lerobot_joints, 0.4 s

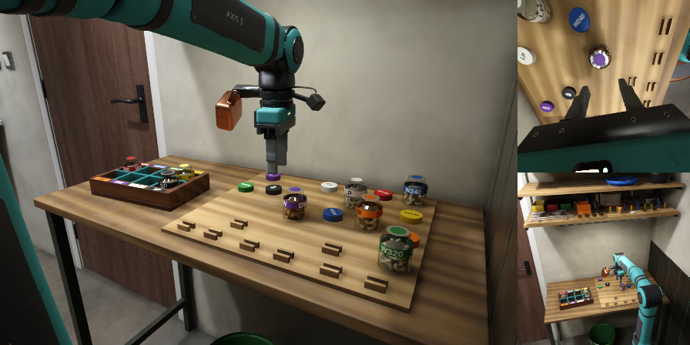R joints 3 -10 111 0 79 -98, 546 -19 128, 0 1 -100, -99 -10 0, 52. Camera -65 -295 331, 84 44 -31, 46 -89 -2
{"j1.pos": 2.5, "j2.pos": -10.5, "j3.pos": 111.5, "j4.pos": 0.5, "j5.pos": 78.7, "j6.pos": -98.5, "grip.pos": 48}

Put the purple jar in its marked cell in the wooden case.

{"j1.pos": 6.9, "j2.pos": -9.6, "j3.pos": 112.4, "j4.pos": -0.1, "j5.pos": 77.0, "j6.pos": -102.7, "grip.pos": 48}
